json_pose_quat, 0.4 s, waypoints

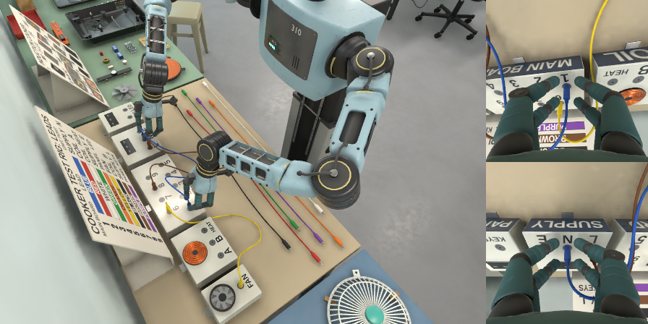R 493 -212 84, 31 1 -95, -3 100 0, 20, tips 19 -18 131, 19 18 131, -19 19 131, -19 -19 131. L 487 113 83, 31 -4 -95, 13 99 0, 20, tips 19 18 131, 19 -18 131, -19 -19 131, -19 19 131. Base. Camera 663 572 912, -36 -48 -80, -83 55 4
{"right": {"position": [0.493, -0.212, 0.084], "rotation": [0.159, -0.016, 0.987, 0.003], "gripper": 0.020, "thumb": [0.019, -0.018, 0.131], "index": [0.019, 0.018, 0.131], "middle": [-0.019, 0.019, 0.131], "ring": [-0.019, -0.019, 0.131]}, "left": {"position": [0.487, 0.113, 0.083], "rotation": [0.159, 0.065, 0.985, -0.009], "gripper": 0.020, "thumb": [0.019, 0.018, 0.131], "index": [0.019, -0.018, 0.131], "middle": [-0.019, -0.019, 0.131], "ring": [-0.019, 0.019, 0.131]}, "base": [0.000, 0.000, 0.000]}

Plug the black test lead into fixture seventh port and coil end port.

{"right": {"position": [0.455, -0.231, 0.153], "rotation": [0.073, -0.117, 0.988, -0.064], "middle": [-0.019, 0.018, 0.131], "ring": [-0.019, -0.019, 0.132]}, "left": {"position": [0.446, 0.144, 0.156], "rotation": [0.072, 0.161, 0.983, 0.057], "gripper": 0.021, "thumb": [0.019, 0.018, 0.132]}}
